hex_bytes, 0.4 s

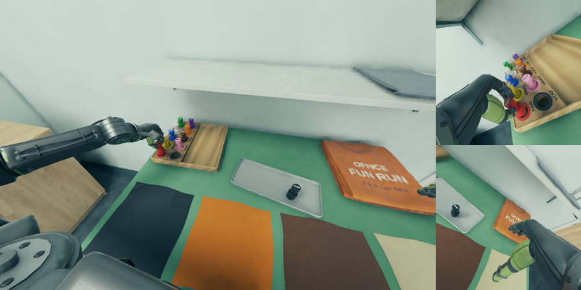R 441 288 111, 0 100 0, 31 0 95, 96, tips 15 -12 123, 21 106 124, 4 106 125, -13 107 122, -28 104 102. L -260 421 479, 3 98 21, -14 21 -97, 20, tips 15 -28 124, 24 -61 126, 6 -63 125, -10 -43 56, -22 -42 51. Base. Head 18 42. Camera 512, 0 67 74, 100 0 0

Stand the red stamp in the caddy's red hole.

800800800800800800000800800800800800800800800800800800800800800800804813855800800800F2B800800800800800800800800800800800800800800800800800800800800
